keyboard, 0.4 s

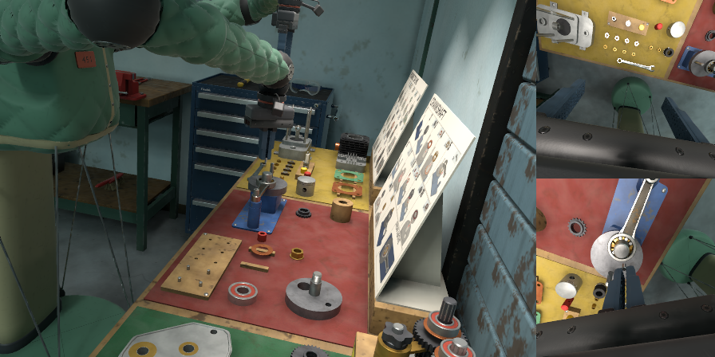R 28 332 1072, -1 100 0, -92 -1 -40, 5. L 59 113 1377, 0 100 0, -20 0 -98, 110. Base. Camera 475, 4 35 94, 99 -11 0

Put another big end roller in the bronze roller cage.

R> d1 f1 w3 x5
